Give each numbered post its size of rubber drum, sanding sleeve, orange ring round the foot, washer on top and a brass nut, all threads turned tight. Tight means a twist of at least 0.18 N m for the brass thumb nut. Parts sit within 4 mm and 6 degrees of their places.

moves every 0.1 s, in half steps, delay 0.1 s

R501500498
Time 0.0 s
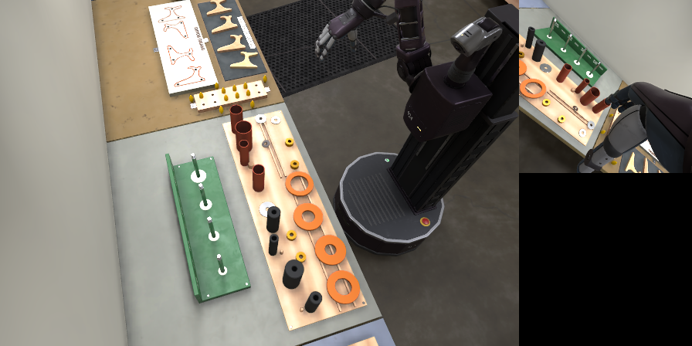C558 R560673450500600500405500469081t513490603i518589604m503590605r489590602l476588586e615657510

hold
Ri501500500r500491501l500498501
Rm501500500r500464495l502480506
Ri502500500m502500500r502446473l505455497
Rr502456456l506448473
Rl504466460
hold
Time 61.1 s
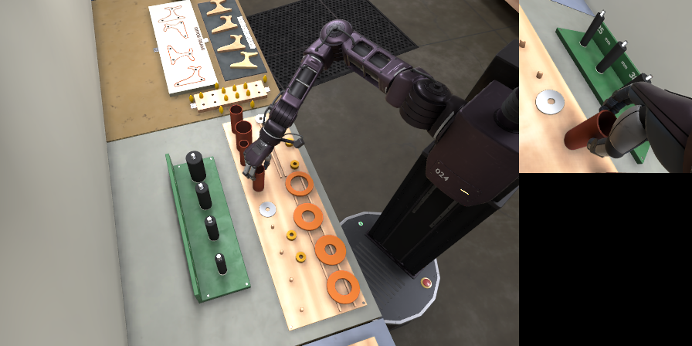C558 R506735392500600500424500435036t513515604i520563605m505564605r492534555l483533550e561669458

R501500498t500499500i500495500m500495500r500500501
Rm500495500
Rm500495500
Rt500503500i500499500m500499500
Rt500506499i500498499m500498499r500500498l500500499
Rl500500498
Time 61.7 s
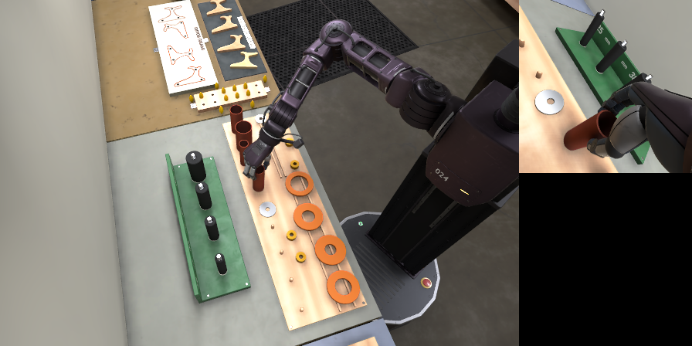C558 R506735392500600500424500435033t513514605i520561606m505560606r492534556l482533550e561669458

Rt500506499i499496499m500497499r500500497
Rm500496499l500500498
Rr500500498
Rr500500498l500501498
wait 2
R502480499
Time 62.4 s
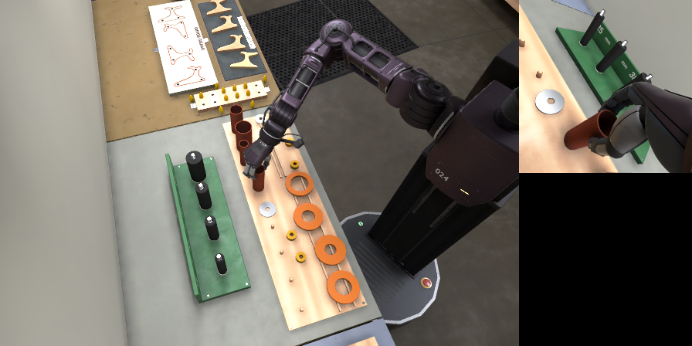C558 R506735392500600500424500435032t512516604i520560605m505560605r492534551l482534546e561669458

R499460496r500501499
R491444484
R480438466
R465436446t501507500i500498500m500499500
R453440432m500499500
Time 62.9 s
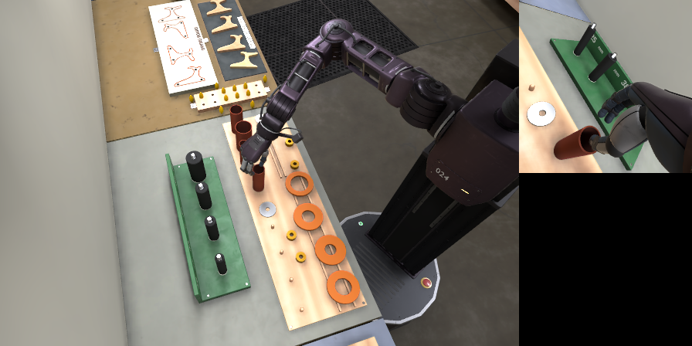C558 R502722386500600500424500435024t513520604i519557605m505557604r492535550l482534546e557668456

R451442431i501498501m500497501r500499505l500499504
R468460453t500503500i501497500
Rt500504500i500496500m500496500
Ri500495500m500495500
Rt500504500i500495500m500495500
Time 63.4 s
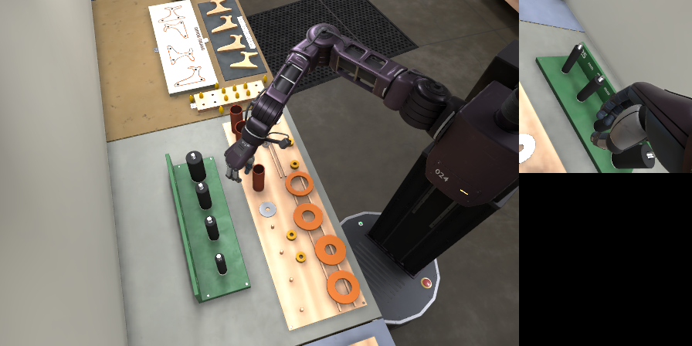C558 R494714377500600500424500435015t513525604i520553605m505553605r492534555l482533550e549665448

Rt500504500i500495500m500495500
R501500498i500495500m500495500
Rt500504500i500495500m500495500
R501498498t500504500i500495500m500495500
Rt500504500i500495500m500495500
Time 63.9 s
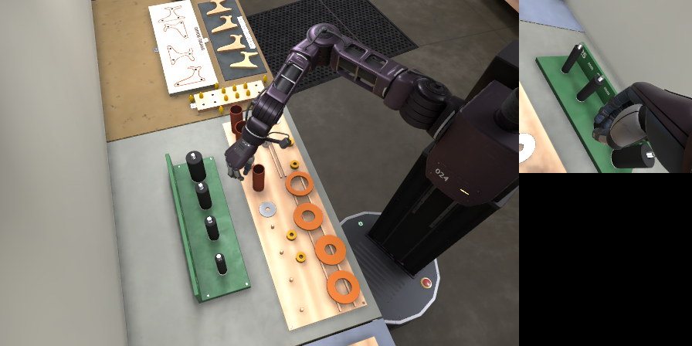C558 R494715377500600500424500435002t513530604i520545606m505545605r492534555l482533550e549665448

R502494499t500491500i500508500m500513500
R502486499t499478500i500525500m500524500
R507484504t500478500i501524500m500522500
R515496516i500518499m500515500
R526512532t500494500
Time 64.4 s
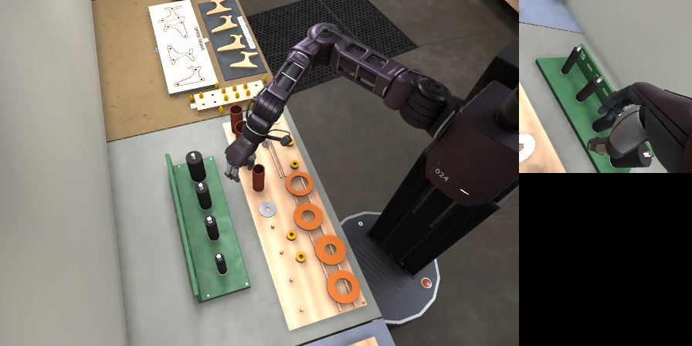C558 R496713378500600500424500435043t513511605i521567606m505566606r492534555l482533550e550665450

R537530550
R543540554
R542542550
R532538539
R519530524
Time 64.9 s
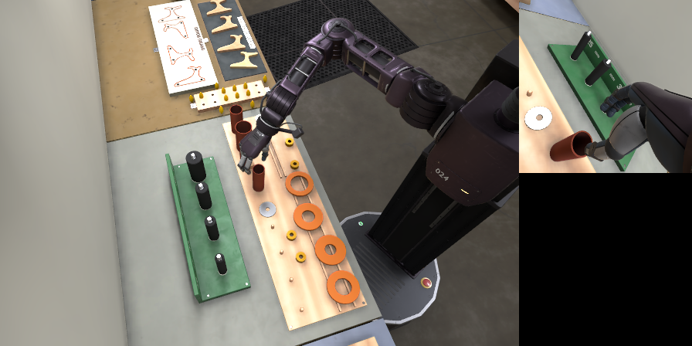C558 R505722391500600500424500435048t513509605i520570605m505569606r492534555l482533550e562668459

R512520511
R506510505
hold
hold
hold
R498514494
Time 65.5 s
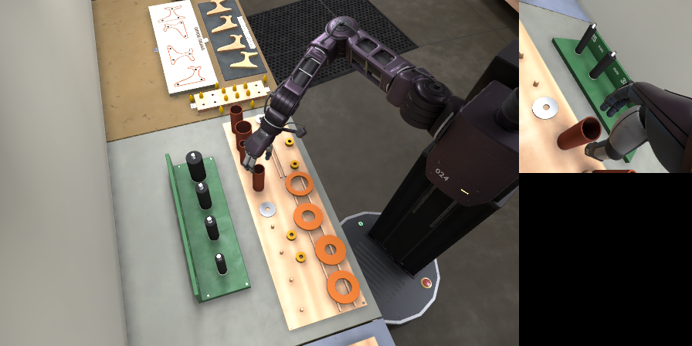C558 R506724393500600500424500435048t513509605i520570605m505569606r492534555l482533550e564668460

R498528492t500506500i500495500m500495500
R498538494501500502500
R499540498t500503500i499499500m500499500
R502536499t500506499i499498500m500498499r500500499l501500499e494510493
R504526499t500499500i499500500r499500500l501500501e497510497
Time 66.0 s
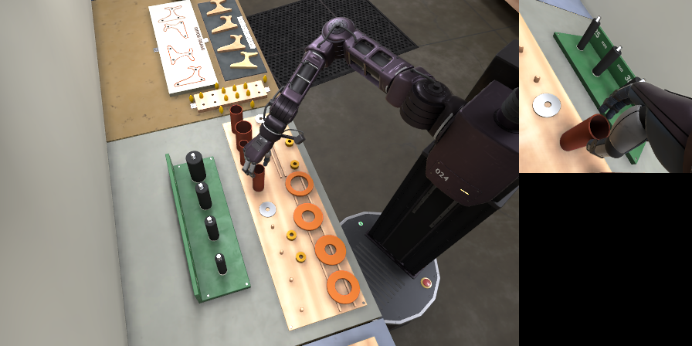C558 R506732392499600500424500435040t513513605i520566605m505566606r492534555l482533550e561668459

R501514498t500504499i500497500m500496499r500500499l501500500e498502499
Rt500499500i500499500m500499500r500500501l500500501
hold
Ri500495500m500496500
Rm500496500
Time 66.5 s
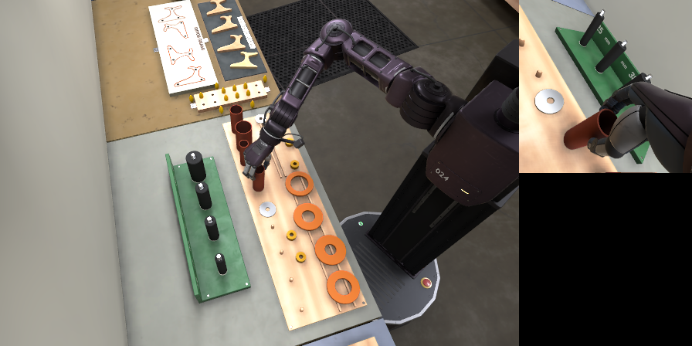C558 R506735392499600500424499435037t513515604i520564605m505563605r492534556l482533550e561669458

Ri500495500m500496500
Rt500502500i500499500m500500501
Rt500506500i500498500m500499500r500500498l500500499
Rl500500498
Rt500506499i500497499m500497499r500500497
Ri500495499m500496499l501500498
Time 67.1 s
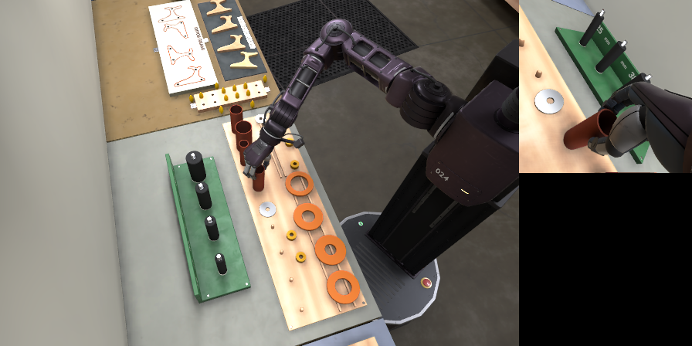C558 R506735392499600500424499435032t513516604i520561605m505561605r492534553l482533548e561669458

Rr500500498l501500498
Rr500501498
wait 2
R502480499r500501499l500501499
R501460496
R491444484
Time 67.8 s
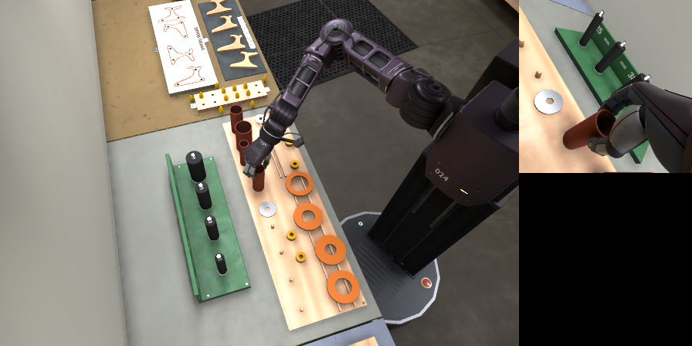C558 R505732392500600500424500435032t512516604i520561605m505560605r492535551l482534546e562669459

R480440466
R465436446t501508500i500499500
R453438432t500504500i500499500m500499500
R450440429t500502501i500497501m500497501r500499505l500499504
R468460453t500503501m500496501
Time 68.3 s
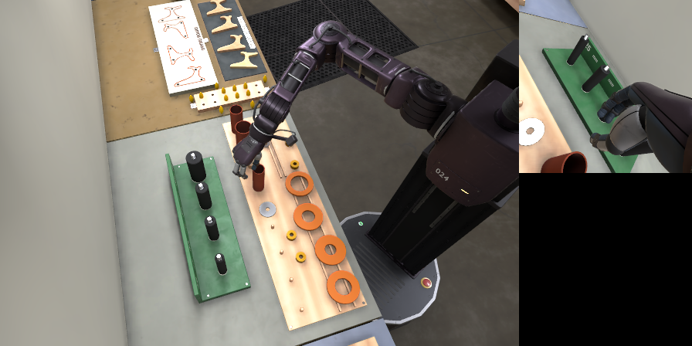C558 R496717379500600500424500435021t513522604i520556605m505557605r492535551l482534547e551665450

Rt500503500i500496500m500496500
Rt500505500i500494500m500495500
Rt500505500i500494500m500495500
Rt500504500i500494500m500495500
R501500498t500505500i500494500m500495500
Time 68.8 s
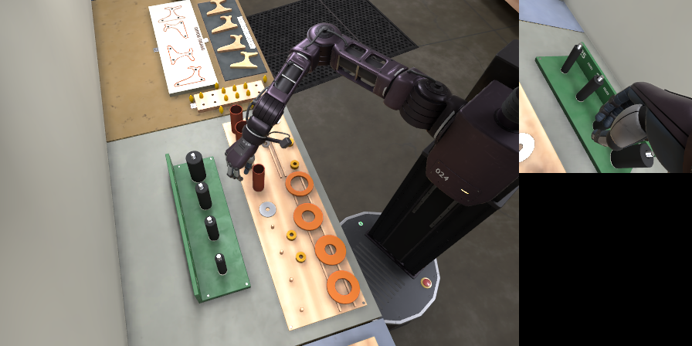C558 R495714377499600500424499435008t513528605i520549606m505549605r492534555l482533550e549665448

Rt500505500i500494500m500495500
Rt500505500i500495500m500495500
R502494499t500489500i500510500m500512500
R505484503t500477500i501526500m500521500
R512488513i500523500m500521500
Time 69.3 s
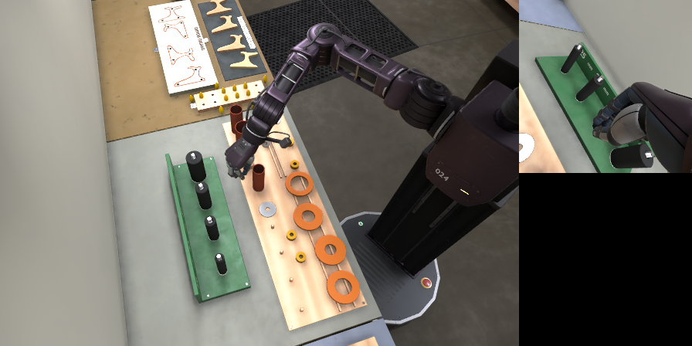C558 R495713377499600500424499435018t513523605i521553607m505555606r492534555l482533550e549665449

R528508533i499517499m500515500
R540532551
R546548559
R543550554
R532540537t500499500
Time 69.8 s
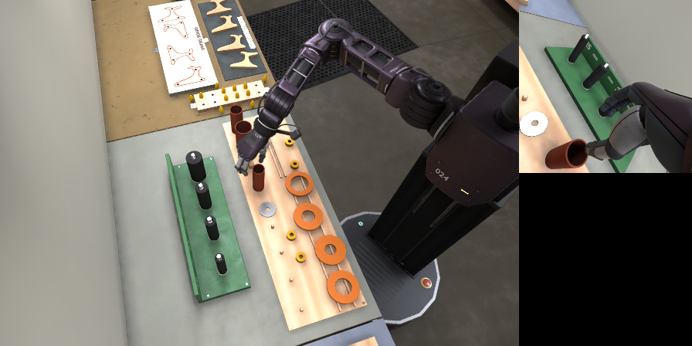C558 R504721389499600500424499435048t513509605i520570606m505570606r492534555l482533550e561667458

R518528518
hold
R502504499
hold
hold
R500512500499500498500
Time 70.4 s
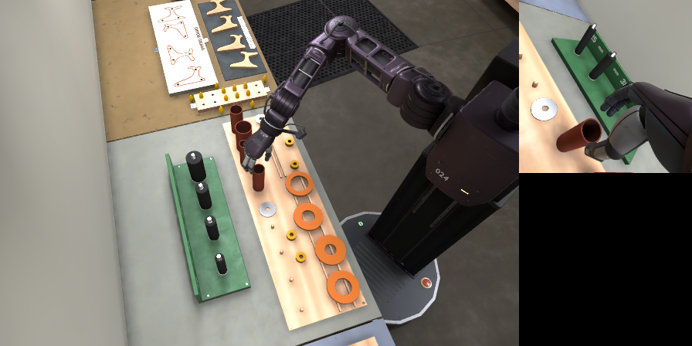C558 R506725392499600500424499435049t513508605i520570606m505570606r492534555l482533550e563668460

R500528500t500505500i500496500m500494500
R499538498
R501540498i500496500
R501534498t500503499m500498499
R501526498t500505499i500497499m500497499r500500498l500500498
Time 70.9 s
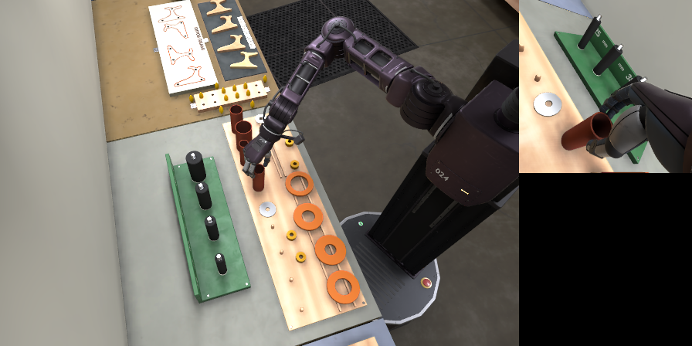C558 R506733392500600500424500435039t513513605i520566606m505564605r492534555l482533550e561667458

R501514498t500502500i500498500m500499500r499500500l500500501
Rt500499500i500499500m500501500l500500501
Rr500500501l500500501
Rt500504500i500495500m500495500
Rm500495500
Ri500495500m500495500
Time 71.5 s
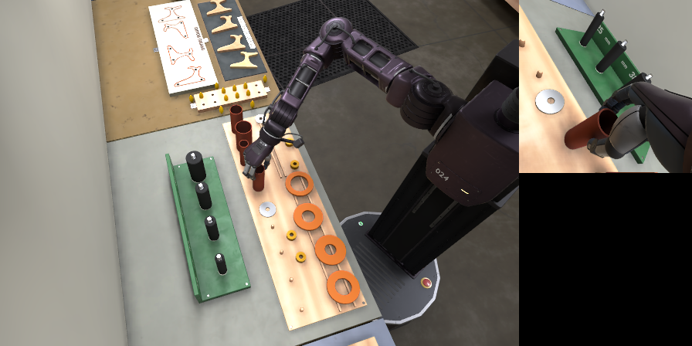C558 R506735392500600500424500435034t513516604i520562606m505562605r492534555l482533550e560667458

R502500499i500499500m500499500
R502500499t500505499i500498499m500499499r500500498l500500498
hold
Rt500506499i500496499m500497499r500500497
Rm500496499l501500498
hold
Rr500501498
R501490498e505506503
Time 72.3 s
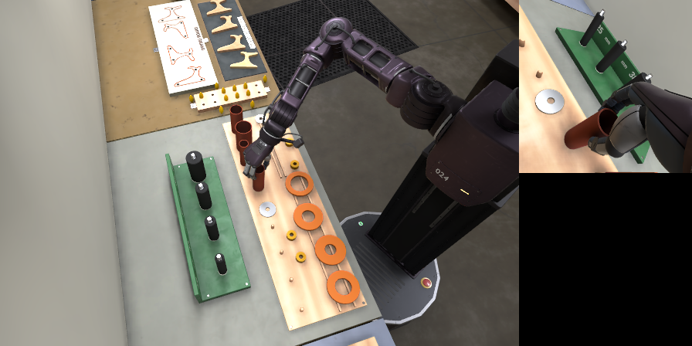C558 R506735392500600500424500435032t513517604i520561605m506561605r492534552l482533547e560667458

R501470498e507506504
R495452491l500501499e505502503
R487440477500500500500e490498493
R473434456
R459438439m500499500
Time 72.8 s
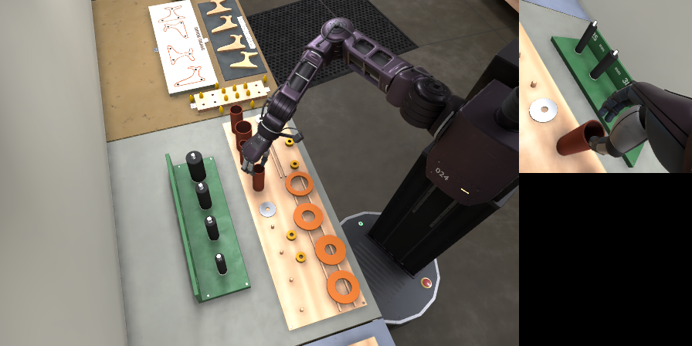C558 R503724388500600500424500435025t513521604i520558605m505558604r492535551l482534546e559668457

R448440430t500503500i500499500m500499500
R457452440t500502501i500497501m500497501r500499505l500499504
R480472466t500502501m500497501
Rt500503501i500496501m500496501
Rt500504500i500494500m500495500
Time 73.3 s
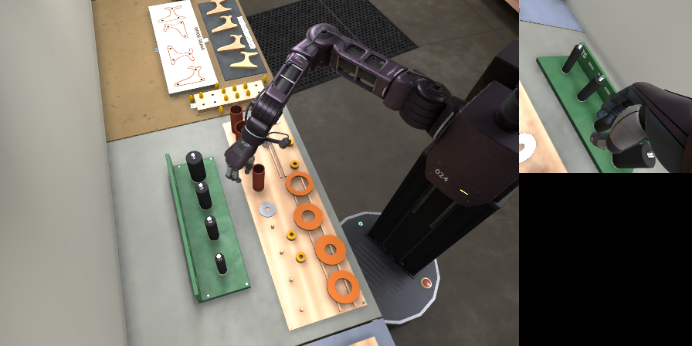C558 R494714377501600500424501435018t513524605i520555606m505555605r492534555l482533550e549665448

R502500501t500505500i500493500m500495500
Rt500505500i500493500m500495500
R501498498t500505500i500493500m500495500
Rt500505500i500493499m500495500
Rt499495500i500501500m500506500
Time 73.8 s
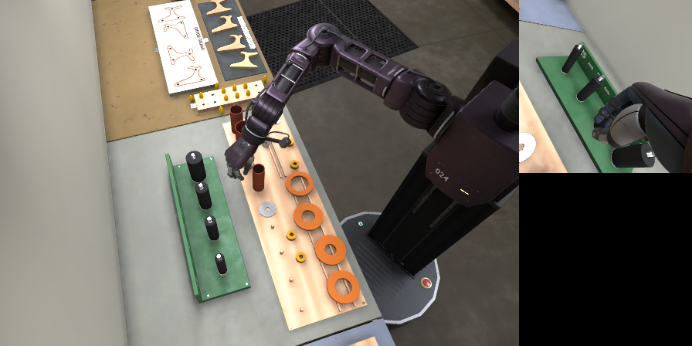C558 R495714377500600500424500435002t513531605i520545606m505547605r492534555l482533550e549665448

R504490501t499481500i501520500m500519500
R508484506t500478500i502525500m500522500
R522498525i500520499
R534524546i499510499
R544544558
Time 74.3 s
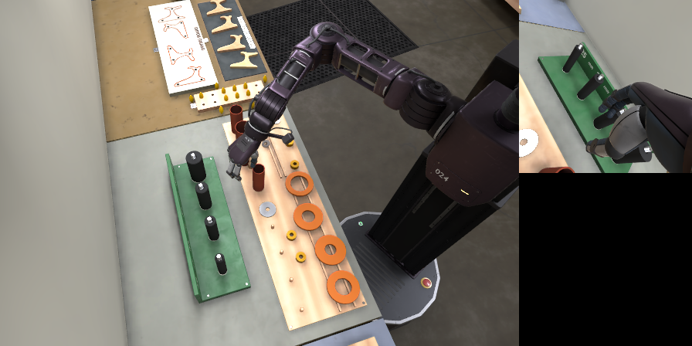C558 R498715382500600500424500435046t513510605i521568605m505569606r492534555l482533550e554666453

R546550559m500501500
R536544544
R522534527
R509520510
hold
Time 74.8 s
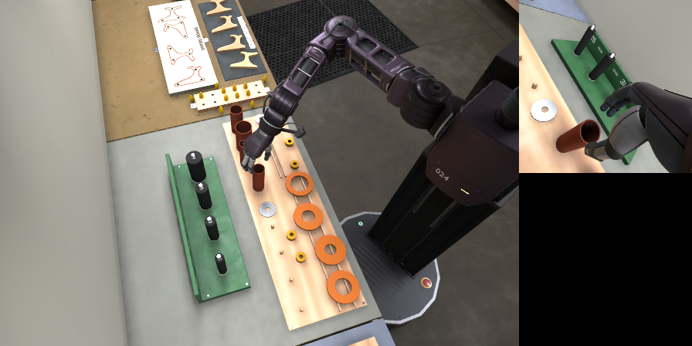C558 R506725392500600500424500435048t513509605i520569605m505570606r492534555l482533550e563667460

hold
hold
R501512498501500502500
R501526498t500505500i500495500m500495500
R499536498
R499540498
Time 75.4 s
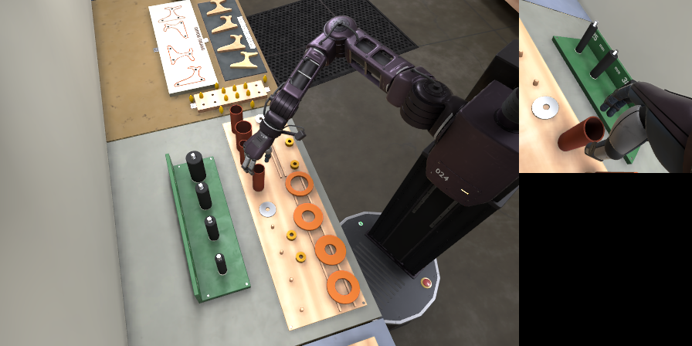C558 R506728392500600500424500435044t513511605i520567605m505567606r492534555l482533550e562667459

R501536498t500505499m500498499r500500499
R503526497t499500500m500499500r499500500
Rt499500500
R501504498
hold
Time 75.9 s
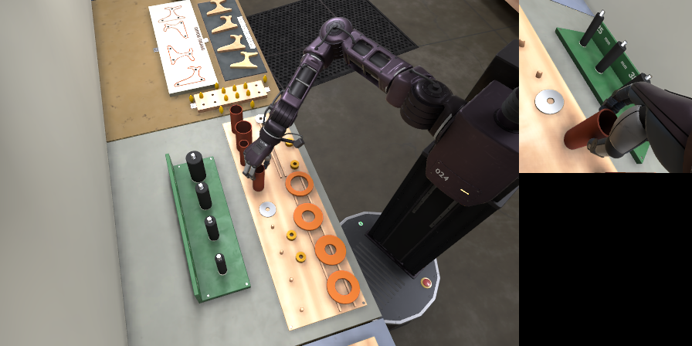C558 R506735392500600500424500435038t512514605i520565605m505564605r491534555l482533550e560667458

Rt500505500i500495500m500495500
hold
Rt500505500i500495500m500494500
Rt500502500i500499500m500499500
Rt501506499i499498500m500497499r500500499l500500499
R502500499r500500497l500500498
Rt501507499i500496500m500496499
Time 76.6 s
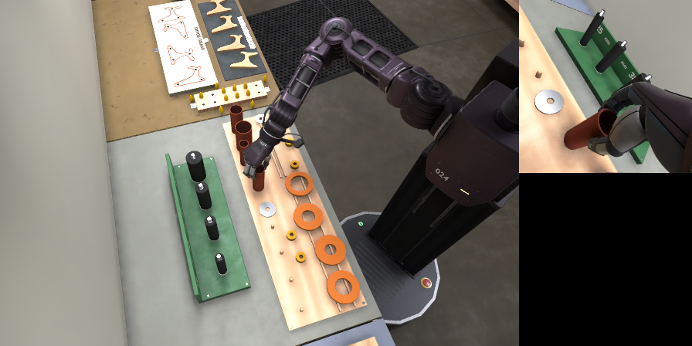C558 R506735392500600500424500435032t512516605i520561606m505561606r491534554l482533549e560667458

Ri500496499l501500498
Rr500500498l501501498
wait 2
R501480498r500501499l500500499e507506504
R499460496
R491444484
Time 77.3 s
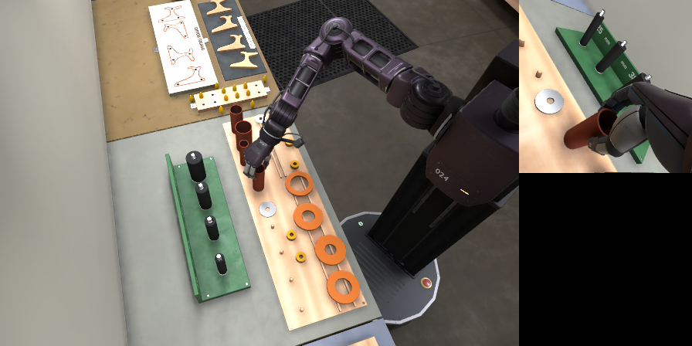C558 R505733392500600500424500435032t512516605i520561605m506561606r491534551l482534546e561668459

R480438466
R465432444
R453440432t500505499i500498500m500498499
R451442431t499499500i500501500m500499500r500500502l500500502
R468462455t499502501i500497501m500496501r500499505l500499504
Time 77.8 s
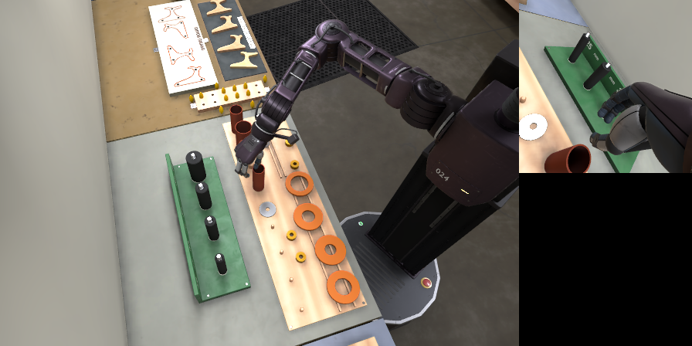C558 R497718381500600500424500435021t513523604i520557605m505556604r491535551l482534546e551665450

R491484482501500502500t500502501
Rt500504500i500496500m500495500
Rt500505500i500494500m500494500
R502500499t500505500i500494500m500494500
Rt500504500i500495500m500495500
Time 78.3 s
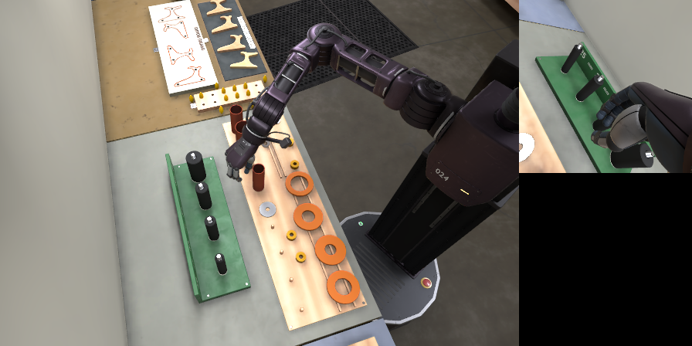C558 R495714377499600500424499435012t513527604i520552606m505550606r491534555l482533550e549665448

Rt500505500i500494500m500494500
Rt500505500i500494500m500494500
Rt500503500m500498500
R502492499t500487500i500515500m500517500
R505482503t500476500i500524500m500523500
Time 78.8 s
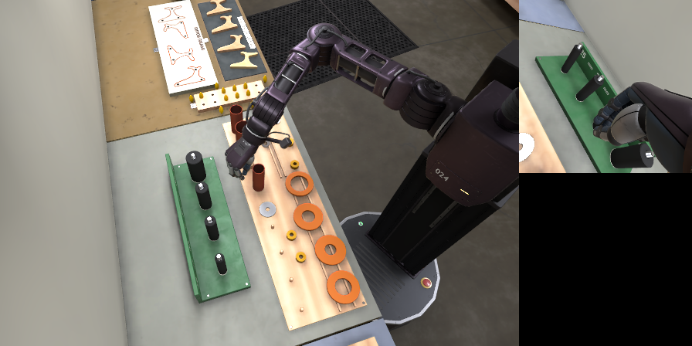C558 R494714377499600500424500435000t513532605i520544606m506543606r491534555l482533550e549665448

R515490516i500521500m500521500
R532514537i500513499m500514499
R543538554
R547550561499500498500
R540548551
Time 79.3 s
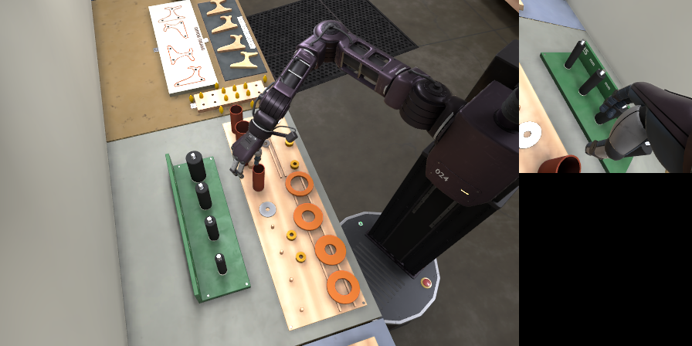C558 R501718386499600500424499435048t513509605i520569606m506570605r491534555l482533550e559667457

R526538532
R515524514
R506510505
R502502499
hold
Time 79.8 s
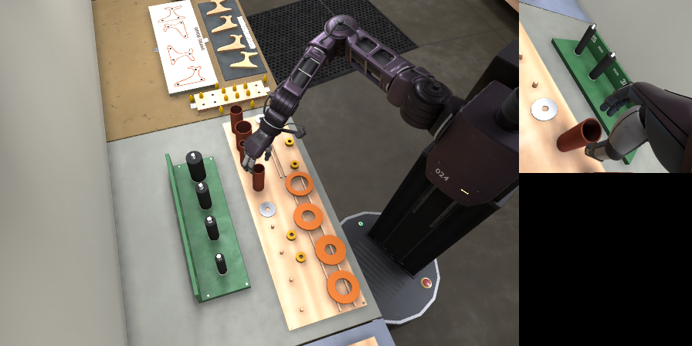C558 R506725392500600500424500435049t513509605i520569605m506570605r491534555l482533550e563667460

hold
R501514498
R501528496t500506500i500495500m500495500
R499538496
R499538498m500495500
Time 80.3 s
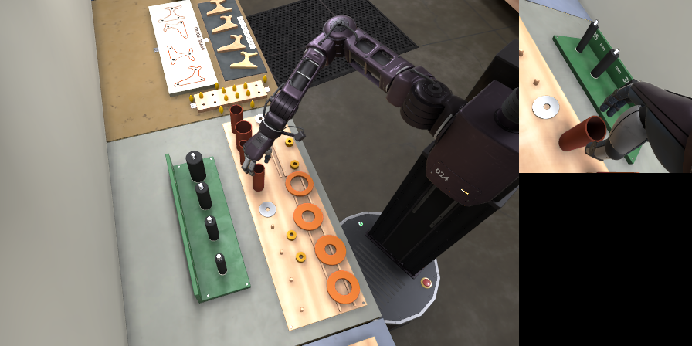C558 R505729392500600500424500435041t513512605i520566605m506567605r491534555l482533550e561667459

R501534498t500505500i499498500m500498500r500500499
R503526497t500499500m499500500r501500500
R502514499t500500499m500499500r501500500
Rt500499500r500500501
hold
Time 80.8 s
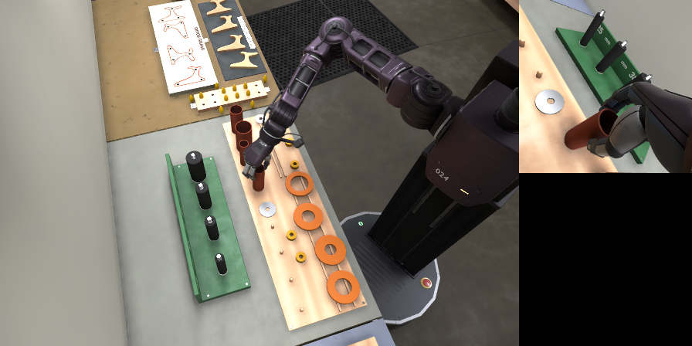C558 R506735392500600500424500435038t513514604i519564605m506564605r492534556l482533550e560667458

R501500498t500504500i501495500m500495500r499500500
Rt500505500
Rt500505500i500495500m500495500
Rt500501500i500499500m500499500
Rt501506499i499497499m500498499r500500499
Rt501508499i499496499r500500497l501500498
Rm500496499
hold
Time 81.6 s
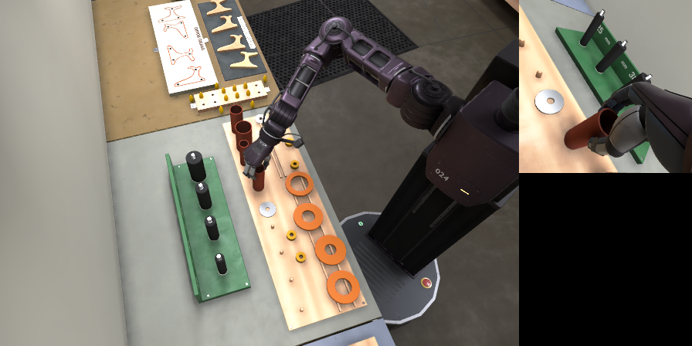C558 R506735392500600500424500435032t513516605i520561605m506561605r491534554l482533549e560667458

Ri500495499r500500498l500500498
Rr500500498
hold
Rr500501498l501501498
R501498498
R501494498
R501492498
R501488498
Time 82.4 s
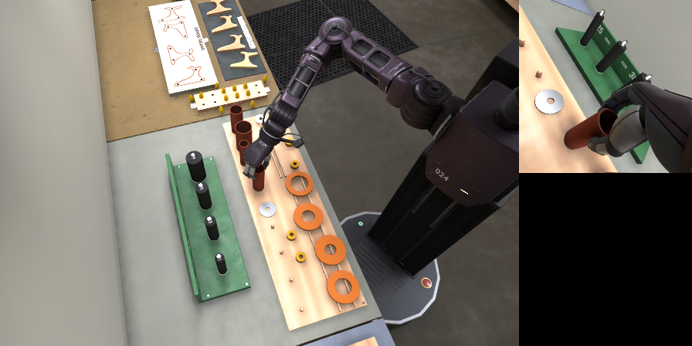C558 R505735392500600500424500435032t513516605i520560605m506561605r492534550l482534545e560667458

R501488498i499496499r500501499l500501500
hold
hold
hold
R503492497t501509498
R503490497t501510498r500501499l500500499
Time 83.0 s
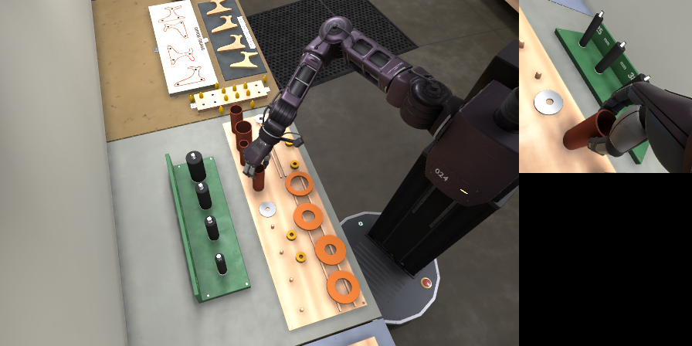C558 R505734392500600500424500435032t513516605i520560605m506560605r492535549l482535545e560667458

R501488498
R501486498e505504503
R503484497e505506503
R503484497
R501482498
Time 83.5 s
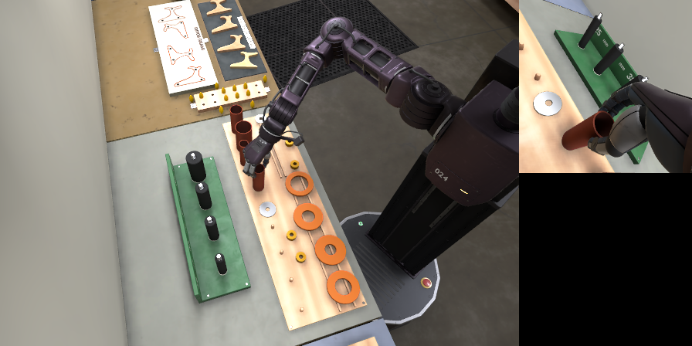C558 R505732392500600500424500435032t513516605i520560605m506560605r492536548l482535544e561667458

R501482498
R503486497
hold
hold
R503496497t501507499i500497500m500497499
R503500497t500502500i500499500m500499500
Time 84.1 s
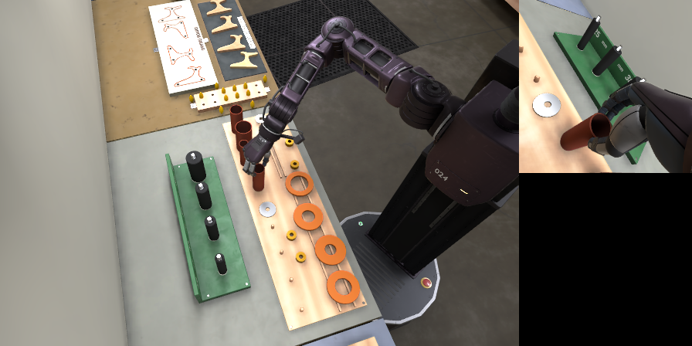C558 R505731392500600500424500435032t512516605i520560605m506560605r492536548l482535544e561667459

R503506497t500499500i500501500m500501500
R504514499t500497500i500503500m500504500
R504520499t501497500i500504500m500504500
R504520499
R502512499t500499500m500502500r500500501l500500501
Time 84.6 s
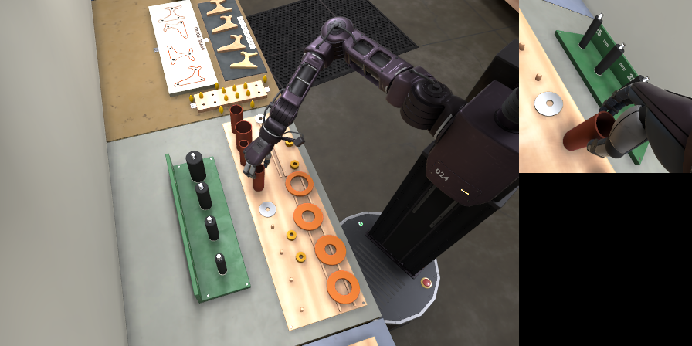C558 R506734392500600500424500435039t513512605i520564605m506564606r492536548l482535544e560667458

Rt500501500r500500503
Rr500498505l501498503
Rt500507500i500495500m500494500r500498506l501498506
Rm500494500
Rt500506500i500495500m500494500l500500503
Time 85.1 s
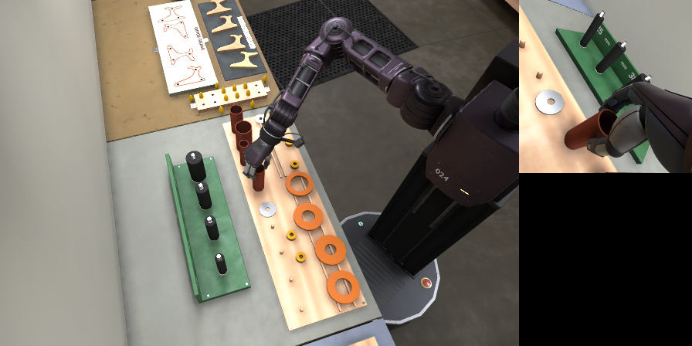C558 R506734392500600500424500435033t513516605i520562605m506562606r492534555l483533549e560667458

Rt500503499i500499500m500498499
Rt500507498i500497499m499497498r500500499l500500499
Rt501509498m499496498r500500497l500500498
Ri499496499
Rl501500498
Rt500508499r500500498l501500498
Rr500500498
hold
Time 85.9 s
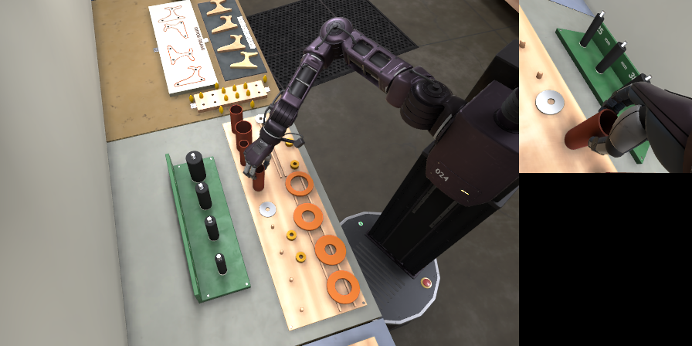C558 R506734392500600500424500435032t513517605i520561605m505561605r492534551l483533547e560667458

Rr500500498l500500498
R499498498501500498500
R496496495505500494500
R494496493507500494500
R496494495r499501499l500501499
R502494499499500504500
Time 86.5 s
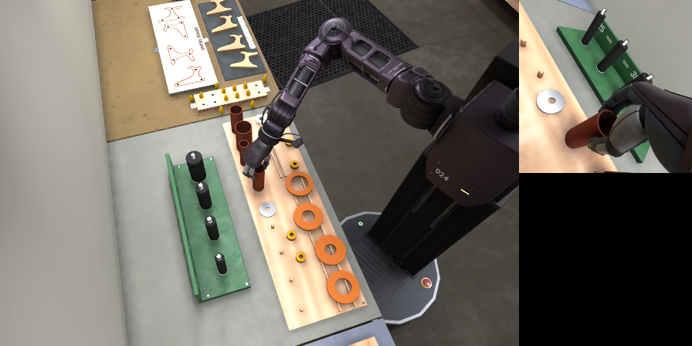C558 R505734391503600503424504435032t513515605i519560605m505560605r492534550l483533545e558667457

R507494504491500511500
R510494505489500512500
R507494504494500508500
R502494499502500499500i500495499m500495499r500501499l500501500
R494492493508500491500
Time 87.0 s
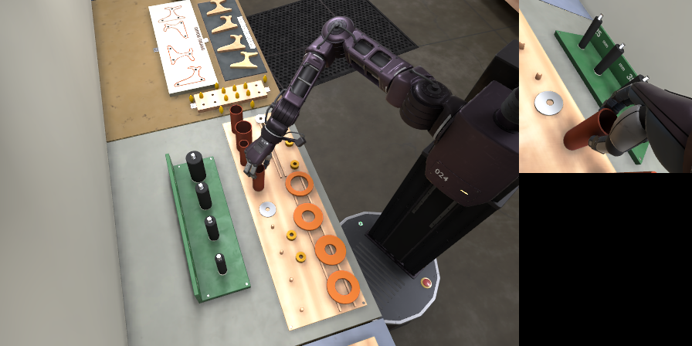C558 R506734392497600498424497435032t513518605i520563605m505563606r491534549l482534544e562667459

R493492490509500489500
hold
R501492498499500502500
R507492504493500510500
R510492505491500511500t499511498i499498500m501498499
